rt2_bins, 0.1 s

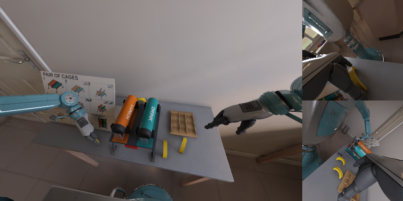R 371 -221 992, 0 0 -100, 6 100 0, 63, tips 15 -6 125, 15 100 126, 6 44 74. L 344 349 805, 0 0 -100, 59 81 0, 63, tips 15 6 125, 15 -99 126, 6 -43 74. Base. Head 8 47. Camera 162 11 1326, 68 10 -73, 14 -99 0

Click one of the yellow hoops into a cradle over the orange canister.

0 128 128 128 128 128 128 88 128 128 128 128 128 128 128 128 128 128 128 127 128 128 128 134 128 128 128 128 128 128 128 128 128 128 128 128 128 128
